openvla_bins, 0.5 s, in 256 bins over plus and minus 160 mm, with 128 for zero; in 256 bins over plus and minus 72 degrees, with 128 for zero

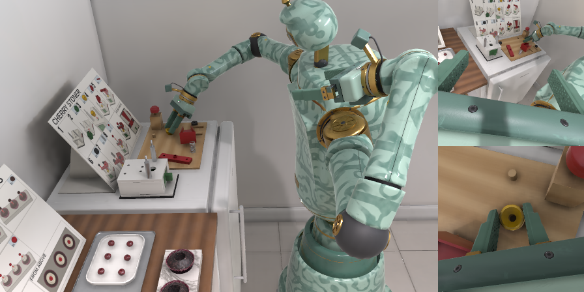R -187 -69 1652, -51 84 18, -45 -44 78, 33. L 200 -128 897, -67 -2 74, 68 -43 59, 110. Base. Camera 831, -7 -85 -53

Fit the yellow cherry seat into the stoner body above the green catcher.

135 121 70 128 133 131 53 128 128 128 128 128 128 255 128 128 128
